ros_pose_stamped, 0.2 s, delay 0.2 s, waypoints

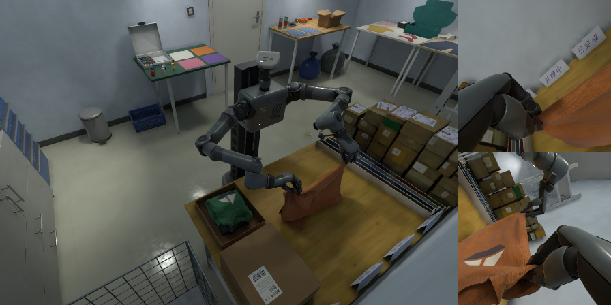R 639 -258 253, 57 44 -70, -1 85 52, 0, tips 15 40 124, 24 52 125, 6 53 125, -13 48 121. L 645 69 280, 12 17 -98, -99 -9 -14, 0, tips 15 -38 124, 24 -52 125, 6 -52 125, -13 -47 121. Base. Camera 1048 -860 1103, -63 38 -68, 52 85 0
right_pose: {position: {x: 0.6395, y: -0.2579, z: 0.2530}, orientation: {x: 0.077, y: 0.918, z: 0.261, w: 0.288}}
right_gripper: {position: 0.0000}
right_thumb: {thumb_x: 0.0147, thumb_y: 0.0405, thumb_z: 0.1240}
right_index: {index_x: 0.0239, index_y: 0.0523, index_z: 0.1255}
right_middle: {middle_x: 0.0056, middle_y: 0.0533, middle_z: 0.1247}
right_ring: {ring_x: -0.0126, ring_y: 0.0479, ring_z: 0.1212}
left_pose: {position: {x: 0.6454, y: 0.0688, z: 0.2798}, orientation: {x: -0.738, y: 0.667, z: 0.014, w: 0.105}}
left_gripper: {position: 0.0000}
left_thumb: {thumb_x: 0.0152, thumb_y: -0.0380, thumb_z: 0.1239}
left_index: {index_x: 0.0239, index_y: -0.0518, index_z: 0.1253}
left_middle: {middle_x: 0.0056, middle_y: -0.0517, middle_z: 0.1247}
left_ring: {ring_x: -0.0126, ring_y: -0.0473, ring_z: 0.1208}
base: {forward: 0.0000, left: 0.0000, turn_left: 0.000}

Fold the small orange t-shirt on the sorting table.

right_pose: {position: {x: 0.5895, y: -0.2572, z: 0.2117}, orientation: {x: 0.075, y: 0.919, z: 0.264, w: 0.284}}
right_thumb: {thumb_x: 0.0210, thumb_y: 0.0719, thumb_z: 0.1088}
right_index: {index_x: 0.0218, index_y: 0.0316, index_z: 0.1159}
right_middle: {middle_x: 0.0056, middle_y: 0.0432, middle_z: 0.1196}
right_ring: {ring_x: -0.0131, ring_y: 0.0477, ring_z: 0.1213}
left_pose: {position: {x: 0.5947, y: 0.0685, z: 0.2384}, orientation: {x: -0.759, y: 0.643, z: 0.061, w: 0.089}}
left_thumb: {thumb_x: 0.0208, thumb_y: -0.0682, thumb_z: 0.1101}
left_index: {index_x: 0.0228, index_y: -0.0333, index_z: 0.1170}
left_middle: {middle_x: 0.0056, middle_y: -0.0433, middle_z: 0.1204}
left_ring: {ring_x: -0.0122, ring_y: -0.0473, ring_z: 0.1208}
